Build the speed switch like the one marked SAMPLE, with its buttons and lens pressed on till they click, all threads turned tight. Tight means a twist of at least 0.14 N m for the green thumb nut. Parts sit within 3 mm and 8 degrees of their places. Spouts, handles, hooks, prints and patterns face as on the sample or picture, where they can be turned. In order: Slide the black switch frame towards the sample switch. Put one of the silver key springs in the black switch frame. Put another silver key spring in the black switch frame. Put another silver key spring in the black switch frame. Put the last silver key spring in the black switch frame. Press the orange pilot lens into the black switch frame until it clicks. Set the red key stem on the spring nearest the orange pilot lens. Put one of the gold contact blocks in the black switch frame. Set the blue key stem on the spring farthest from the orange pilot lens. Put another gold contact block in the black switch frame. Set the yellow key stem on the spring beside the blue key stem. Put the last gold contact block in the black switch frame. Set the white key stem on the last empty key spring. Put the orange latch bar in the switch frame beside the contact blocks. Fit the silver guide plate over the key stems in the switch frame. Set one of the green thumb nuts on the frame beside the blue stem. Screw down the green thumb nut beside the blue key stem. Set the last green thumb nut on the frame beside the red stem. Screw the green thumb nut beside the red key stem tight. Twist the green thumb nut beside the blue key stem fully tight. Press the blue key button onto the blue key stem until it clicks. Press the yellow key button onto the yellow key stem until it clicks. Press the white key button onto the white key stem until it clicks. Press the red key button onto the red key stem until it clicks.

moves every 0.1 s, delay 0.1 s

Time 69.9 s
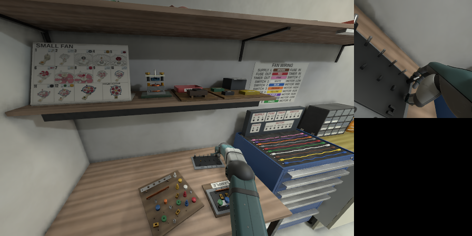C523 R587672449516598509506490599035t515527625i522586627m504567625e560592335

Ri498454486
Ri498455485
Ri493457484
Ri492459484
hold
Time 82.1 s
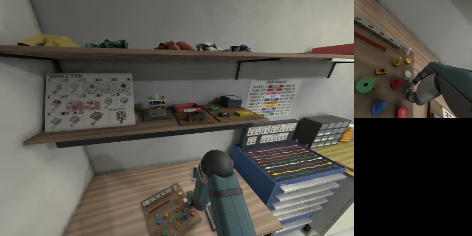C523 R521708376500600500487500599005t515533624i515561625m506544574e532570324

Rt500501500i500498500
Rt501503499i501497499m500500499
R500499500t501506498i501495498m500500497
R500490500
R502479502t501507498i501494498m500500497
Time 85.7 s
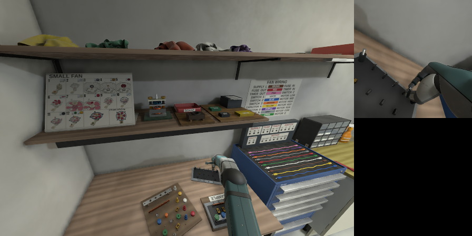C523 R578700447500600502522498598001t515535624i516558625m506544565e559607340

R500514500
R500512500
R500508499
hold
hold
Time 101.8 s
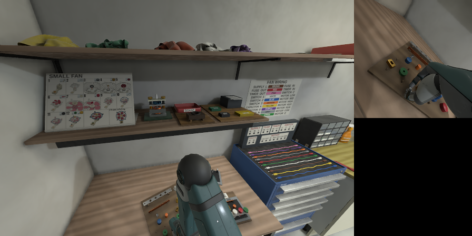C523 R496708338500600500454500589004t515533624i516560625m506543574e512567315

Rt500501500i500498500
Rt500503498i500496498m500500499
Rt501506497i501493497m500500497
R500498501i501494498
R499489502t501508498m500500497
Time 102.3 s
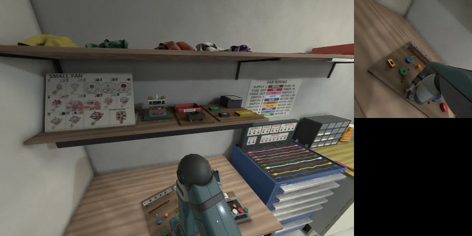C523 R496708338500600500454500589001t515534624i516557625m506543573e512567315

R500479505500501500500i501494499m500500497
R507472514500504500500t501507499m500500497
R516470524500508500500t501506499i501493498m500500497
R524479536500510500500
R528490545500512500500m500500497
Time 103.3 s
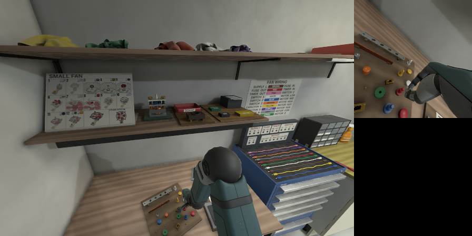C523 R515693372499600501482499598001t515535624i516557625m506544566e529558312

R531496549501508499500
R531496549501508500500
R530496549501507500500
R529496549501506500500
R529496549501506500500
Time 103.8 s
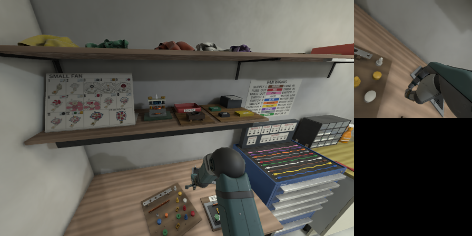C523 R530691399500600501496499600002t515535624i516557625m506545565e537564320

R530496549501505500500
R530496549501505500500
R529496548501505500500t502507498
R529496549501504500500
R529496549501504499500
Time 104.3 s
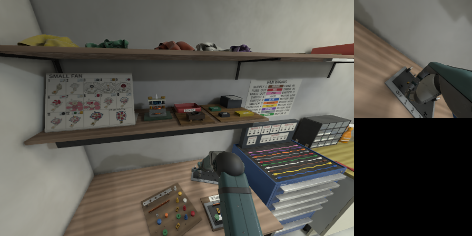C523 R546689426500600502506499600002t516535624i516557625m506545565e544576329

R528497548501504500500
R527503545501503500500
R524511541501503500500
R515518526
R506520510
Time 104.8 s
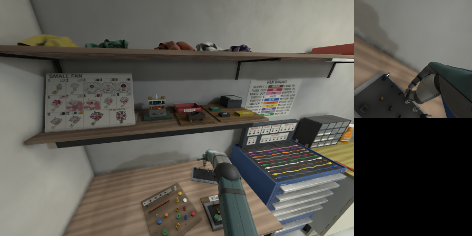C523 R560691449500600501512499599001t516535624i516557625m506545565e550598339

R501513502
R500506500
R500502500501500500500
hold
R499500500
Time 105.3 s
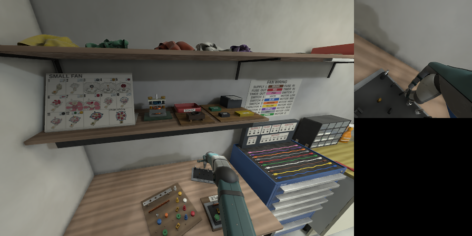C523 R560696450500600503512497599001t516535624i516557625m506545565e551605341

hold
hold
hold
R499503500
R499507500
R499509500
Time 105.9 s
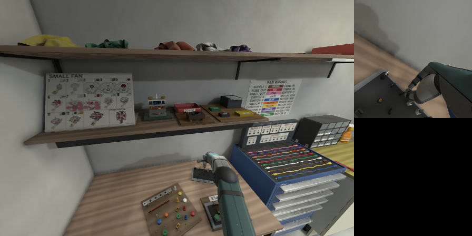C523 R560696451500600503512497599001t516535624i516557625m506545565e551606341

R499509500
R500511500
R500514500
R500515500
R500513499
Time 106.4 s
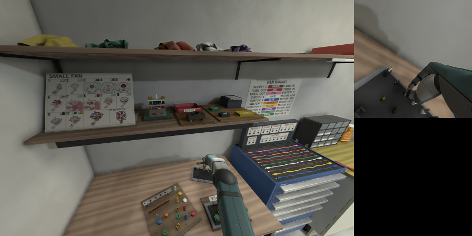C523 R560702451500600503512497599001t516535624i516557626m506545565e551610342

R500507499
hold
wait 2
Rt500503499i500497499
Rt500499500i500499500
Rt500498500i500502500
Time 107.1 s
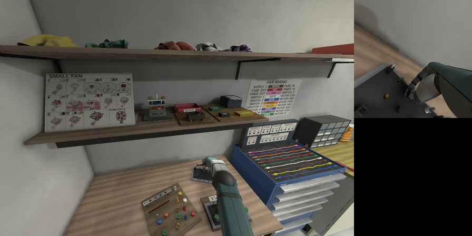C523 R560706450500600503512497599001t516535624i516558626m506545565e551613342

Rt500496500i499504500
Rt500495500i499505500
Rt500497500
Rm500500502
hold
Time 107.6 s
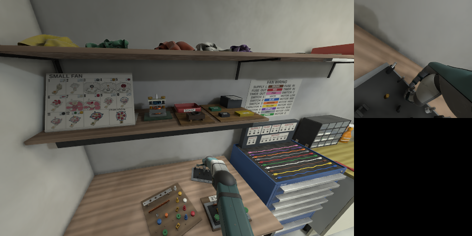C523 R560706450500600503512497599009t515530624i515563626m506545565e551613342

R500494501m500498505
R500484501m500499504
R495473496500499499500t500498500i500501499
R488464488500497499500m500500502
R479469479499495498500m500500502
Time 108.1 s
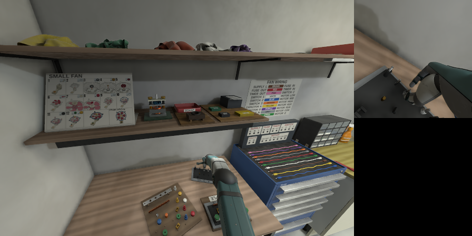C523 R559700450500600503511497599009t515530624i515564626m506543570e550607341

R469484471499492497500i500501500m500500502
R463496466499491497500m500500502
R461501464499490497500m500500502
R461502463499490497500m500500502
R461502464500490497500
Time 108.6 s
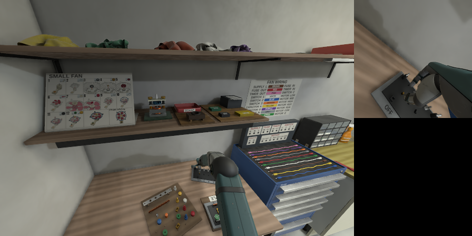C523 R543691434505600503496497600011t515528624i515565625m506543573e543585335

R460502464500489497500
R460502464499489497500
R460501464499489497500
R460501463500488497500
R460502463500488497500
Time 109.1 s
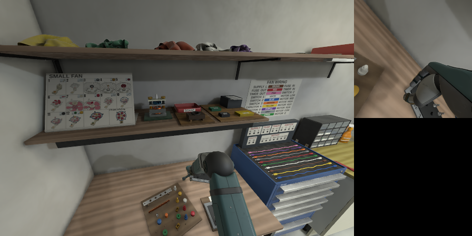C523 R522692415510599505476498597011t515528624i515565625m506543574e534574327

R460502463500488497500
R460502463500487497500
R460502464501487497500
R460502463501486497500
R460502462501486497500
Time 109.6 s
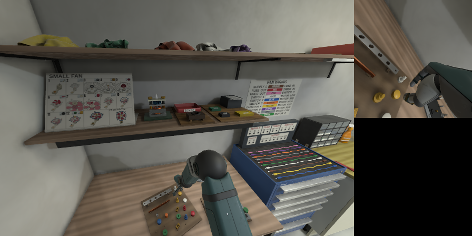C523 R502693395514599509453499588011t515528624i515565625m506543574e524567320

R460502462501486498500
R460502462501486498500
R460502462501485498500
R460502462501485498500
R463510465501486498500
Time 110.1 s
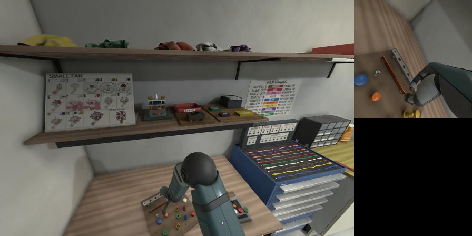C523 R481694375516597516431499573011t515528624i515565625m506543574e513564313

R469523471501488498500
R478529480501492499500
R489525490
R496517496500499500500
R498509498
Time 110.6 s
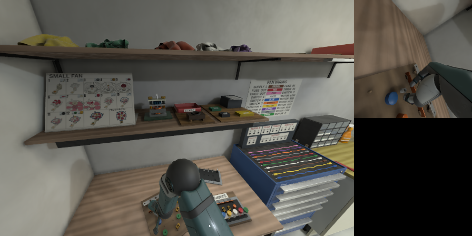C523 R468705363515597521419500559011t515528624i515565625m506543574e503570313

R499504499
hold
hold
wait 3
R501499499t500502500i500498500
R501499498t500506499i500495499m500500498
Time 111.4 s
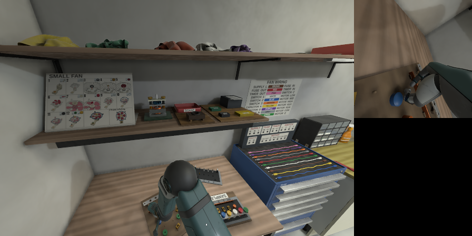C523 R468707362515597521419500559011t515528624i515565625m506543574e502572314

Rt500505500i500496500m500500501
R500500499i500496500
R500500499500500500500t499503501
Rt500503500i501496500
Rt500504500i501496500
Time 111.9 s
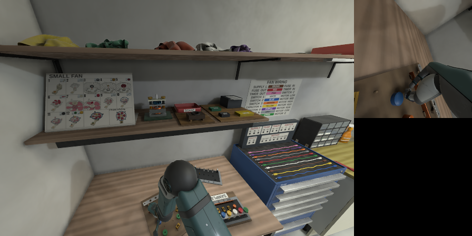C523 R468707362515597521419500559003t515534625i516560625m506543575e502572314

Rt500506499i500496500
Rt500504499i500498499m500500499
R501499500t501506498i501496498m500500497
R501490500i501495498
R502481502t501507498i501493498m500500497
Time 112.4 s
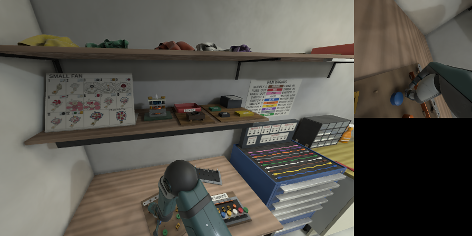C523 R468706362515597521419500559000t515536624i516559625m506543573e502571314

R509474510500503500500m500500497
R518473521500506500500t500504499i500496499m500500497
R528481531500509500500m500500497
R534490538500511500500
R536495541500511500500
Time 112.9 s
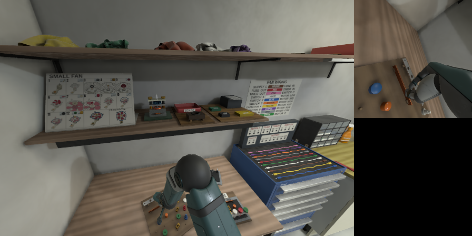C523 R477695372517597519426500567000t515537624i516558625m507543569e510564311

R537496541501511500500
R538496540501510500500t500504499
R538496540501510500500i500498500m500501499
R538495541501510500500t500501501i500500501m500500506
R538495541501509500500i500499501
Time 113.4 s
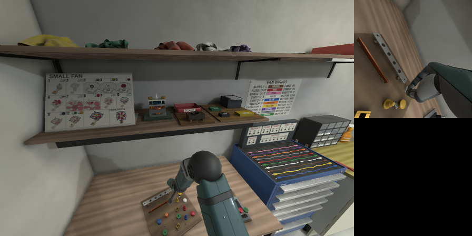C523 R496693393520597516440499580000t515541623i516554624m507544568e520566318

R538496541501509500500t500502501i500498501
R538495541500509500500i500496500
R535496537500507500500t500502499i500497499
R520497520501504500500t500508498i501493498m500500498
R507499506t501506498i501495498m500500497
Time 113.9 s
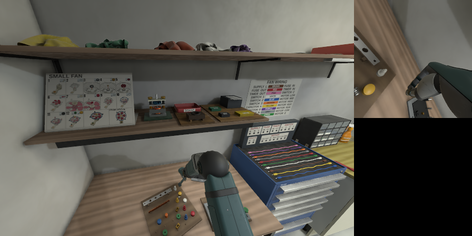C523 R515691414522597513453499588000t515541624i516553626m507543574e529572325

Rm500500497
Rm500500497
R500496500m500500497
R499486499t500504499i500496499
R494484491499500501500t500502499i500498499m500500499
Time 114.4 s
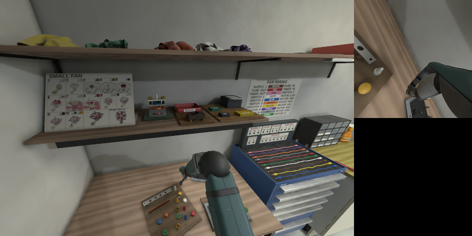C523 R515689414522597513453498588000t515542624i517553625m507543569e530572326

R487495479498499501500t500493500i500506500m500500502
R482510470498498502500t500483500i499516500m500500505
R480522468498498502500t500479500i499519500m500500502
R482531472498498502500t500484500m500500502
R487538480m500500502
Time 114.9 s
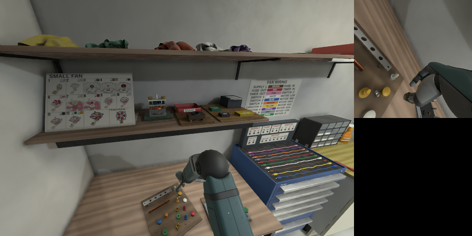C523 R507692401519597511451499587016t515526624i516569626m507543572e527568322

R492538488499499501500
R496528495
R499517498
R500509500
R500504500
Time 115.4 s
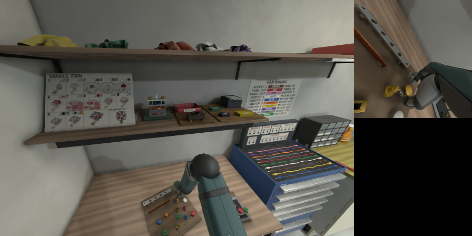C523 R505707397518598510450500587023t515520624i515573625m507543574e523577328

hold
hold
R500500500
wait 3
R499500499t500502500i500498500
R499500498t500507499i500494499m500500499
R499499498t500505500i500495500m499500500
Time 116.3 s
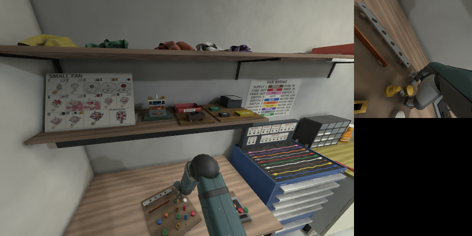C523 R504708397518598510450500587023t515521624i515573625m507543574e523578328

Rt500504500i500496500
R500500500t500503500i500497500m500500501
Rt500503500i500496500
Rt500503500i500496500
Rt500503500i500496500
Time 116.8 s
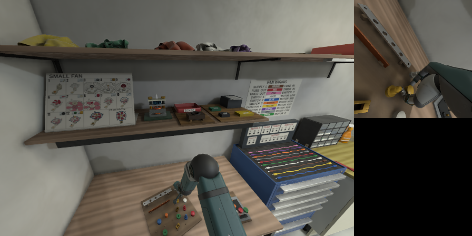C523 R504708396518598510450500587013t515527624i515567625m506543574e523577328

Rt500499500i500499500
Rt500505499i500494499m500500499
Rt501510497i501490497m500500497
R500498500t501514496i502487496
R500491500m500500497
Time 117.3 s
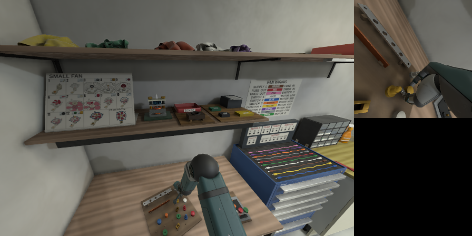C523 R504708396518598510450500587010t515528624i515564625m507543573e523577328

R501482501t501514496i502487496m500500497
R507473506500501500500i502486496m500500497
R515470513500503500500t501514496m500500497
R525484522500506500500t501515496m500500497
R532503529500507500500i502486495m500500497
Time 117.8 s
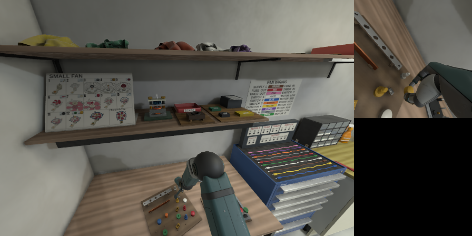C523 R507697399518598510452500588009t515529624i516563625m507543568e526571324

R530521528499506500500m500500497
R523529522500505500500
R514527512m500501498
R506520504
R502512500
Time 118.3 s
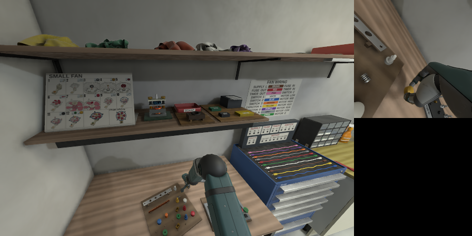C523 R520707411519598508461500592009t515529624i515563625m507544565e531582332

R501506500
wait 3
Rm500501499
hold
hold
Rt501508498i501493498
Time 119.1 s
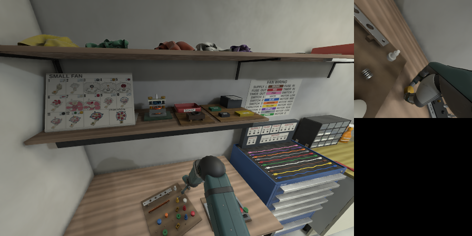C523 R520710411519598508461500592010t515529624i515564625m507545563e531584334

Rt500501500i500499500m500499501
Rt500498500i500502500
Rt500496500i500504500
Rt500496500
hold
Ri500502500m500499504
Rm500500506
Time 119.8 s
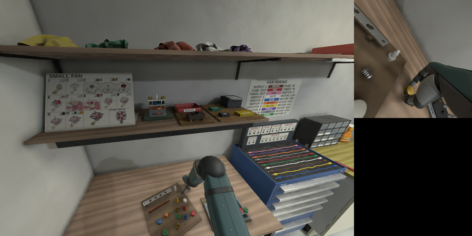C523 R520710411519598508461500592017t515525624i515568625m507544564e531584333

R500497500m500500506
R500492500i500501500m499500506
R500488500m499500502
R500487500m500500502
R500490500m500500502
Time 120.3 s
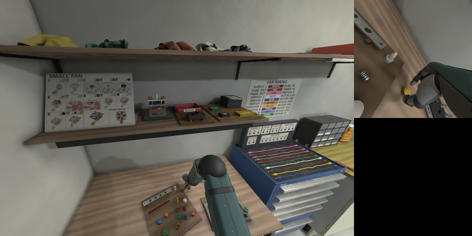C523 R520706411519598508461500592018t515524624i515570625m506544572e531582332

hold
Rm500500502
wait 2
Rt500499501i499502501
Rt500491502i499511502
Rt500479502i499523501
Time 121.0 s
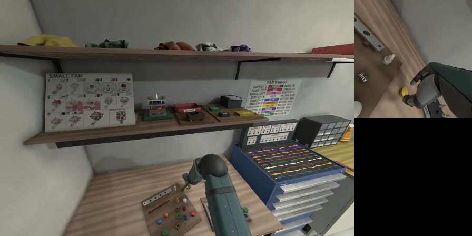C523 R520705411519598508461500592019t515523625i515571626m506544574e531580331

Rt500470499i500529498
Rt501472497i501524497
Ri501514497
hold
Rt500497499
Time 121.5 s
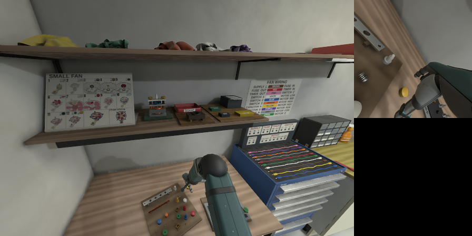C523 R520705411519598508461500592070t516489624i515605624m506544574e531580331

hold
R499499498t500511501i500485501
R496497495t500516501i500484500
R493496492500499500500t500515498i500486496
R493496492500499500500t499511493i500487484
R493496492500499500500t500512486i501488484
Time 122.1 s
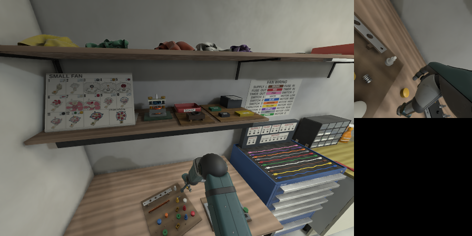C523 R519704409519598508460500592049t516502624i515589624m506544574e531579330

R493496492t500510485i501490488
R493496492499499500500t501512489i501490496
R492496492499499500500t501512494i501491499
R492496492500499500500i501495500
R493497491500499500500t501509499i501495500
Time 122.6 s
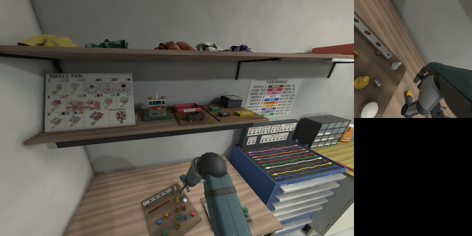C523 R515701405518598508458500591023t516520607i517571608m506544574e529575328

R493497491500499500500t500501499i501496498m500500499
R493496492500499500500t500498500i500497500m499500500
R493496492500499500500t501500500m499500500
R492496492500499500500t501502500m500500501
R492496492500499500500t500502499i500498499
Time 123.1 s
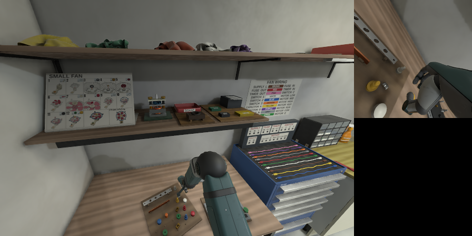C523 R511699400518598509456500590015t517525606i517566608m506544574e527572326

R493496492500499500500t500508497i501491496m501500498
R493498491499499500500t500501500i500499500m500501500
R492500491499499500500i500502501m500500501
R492501492500498500500i499505502m500500501
R492503492t500499501
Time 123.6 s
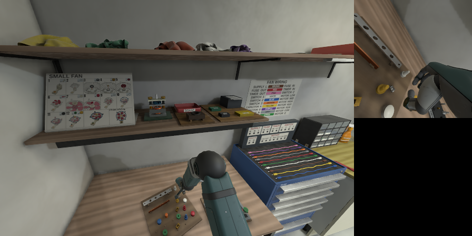C523 R507698396517598508454500589009t518529605i518563607m506544574e525570323

R493511492500499501500
R494524493500499500500
R495530495500499500500
R497527497
R499519499
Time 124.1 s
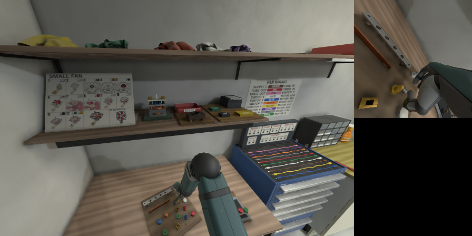C523 R504707392516598509452500588011t518528606i517566608m506544574e522575326

R500510500
hold
R500501500
hold
hold
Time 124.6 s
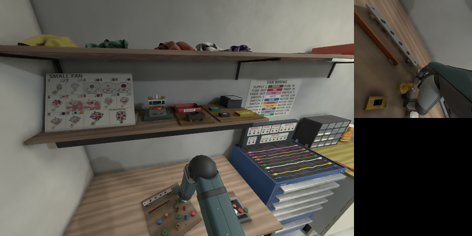C523 R503712392516598509452500588011t518528606i517566608m506544574e522579329

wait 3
R500501500t500505500i501495500
hold
Ri501495500
Ri500495500
Rt500501500i500495500
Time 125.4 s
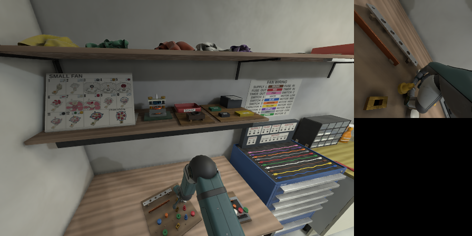C523 R503713392516598509452500588004t518533606i518561608m506544574e522580329

Rt500501500i500495500
Rt500498499i500499499
Rt500501498i500498498m500500498
Rm500500497
R500495500t500503499m500500497
